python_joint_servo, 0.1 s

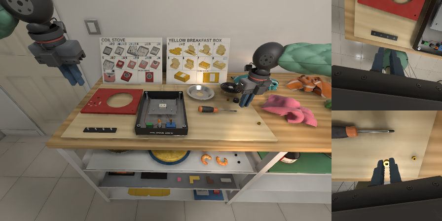R joints 122 66 -120 125 100 -83 42, 613 -342 110, 0 0 -100, 21 -98 0, 13. L joints 103 69 -74 134 106 -103 68, 527 299 265, 14 0 -99, 0 -100 0, 15. Torso joints 589. Base. Camera 143 0 476, 75 1 -66, 2 -100 0
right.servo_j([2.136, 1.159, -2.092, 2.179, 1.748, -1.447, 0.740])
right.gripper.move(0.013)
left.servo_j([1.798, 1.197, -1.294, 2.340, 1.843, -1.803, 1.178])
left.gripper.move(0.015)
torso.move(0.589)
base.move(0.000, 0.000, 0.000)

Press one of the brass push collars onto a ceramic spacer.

right.servo_j([2.106, 1.040, -2.059, 2.184, 1.773, -1.405, 0.620])
right.gripper.move(0.000)
